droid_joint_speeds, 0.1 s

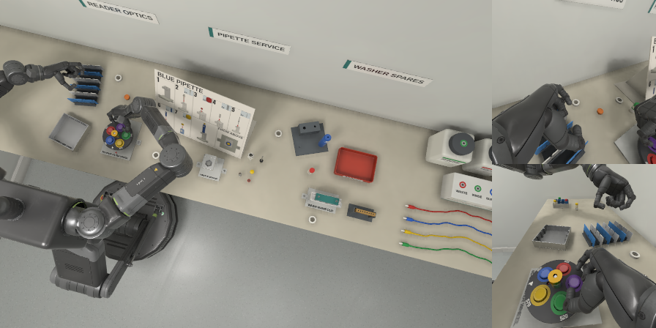R joints 91 38 -106 89 139 -51 -32, 417 -53 62, -53 21 -82, 36 93 0, 24, tips 16 20 107, 17 73 108, 7 44 66, -10 42 58, -22 40 53. L joints 70 51 -65 96 88 -46 39, 554 129 142, -13 -63 -76, -98 20 0, 28, tips 16 -17 106, 16 -77 108, 6 -44 74, -10 -40 66, -21 -40 59. Torso joints 254. Base. Camera 163 -692 1357, 18 4 -98, 25 -97 0

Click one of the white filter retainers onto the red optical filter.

[0.30, 0.18, -0.06, 0.21, 0.19, 0.05, 0.17, 0.70, 0.000, 0.000, 0.000, 0.000, 0.000, 0.000, 0.000, -0.005, 0.016, 0.000, 0.000, 0.000, 0.000, 0.000, 0.000, 0.24, -0.56, -0.23, -0.03, -0.69, -0.14, 0.71, 0.70, 0.000, 0.000, 0.000, 0.000, 0.000, 0.000, 0.000, 0.000, 0.000, 0.000, 0.000, 0.000, 0.000, 0.000, 0.000, -0.006, 0.000, 0.000, 0.00]
